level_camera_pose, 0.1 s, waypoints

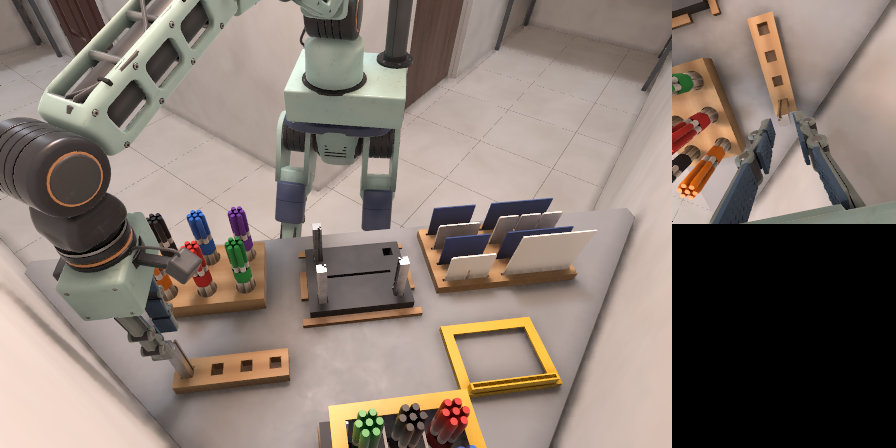R -230 478 247, 0 100 0, 12 0 -99, 28. Base. Camera 625, 0 73 68, 100 0 0
R443619312500600500512500401028 B500500500

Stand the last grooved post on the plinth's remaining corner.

R443626312500600500513500401028
